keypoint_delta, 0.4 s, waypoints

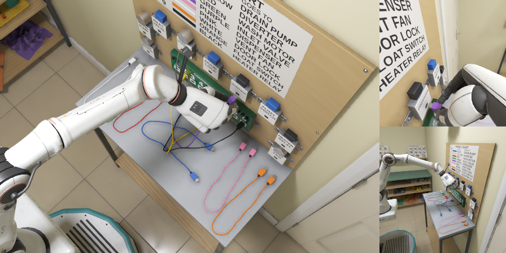R 104 1080 528, 44 77 46, 70 3 -71, 3, tips 20 49 177, 23 83 179, 9 64 89, -14 61 79, -31 59 72. Base. Camera 1368, -1 92 38, 100 1 0

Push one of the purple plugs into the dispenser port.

R508498509500504492493504498t502517495i502483495m500499500r500500500l501500500 B500500500
